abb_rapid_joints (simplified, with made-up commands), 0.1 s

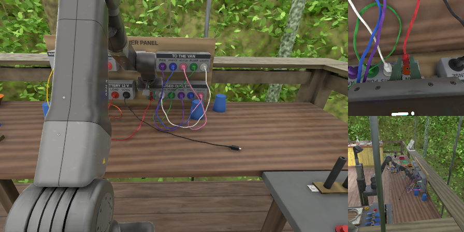R joints 4 42 76 2 30 -3, 719 -104 109, 53 -2 -85, 4 100 0, 13. Torso joints 380. Base. Camera -136 -151 443, 89 -7 -46, -7 -100 2
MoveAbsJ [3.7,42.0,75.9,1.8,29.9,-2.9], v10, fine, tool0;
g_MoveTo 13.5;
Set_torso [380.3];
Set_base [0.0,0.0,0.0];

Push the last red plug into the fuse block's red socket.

MoveAbsJ [3.6,42.5,75.1,1.8,30.2,-2.7], v40, fine, tool0;
g_MoveTo 0.4;
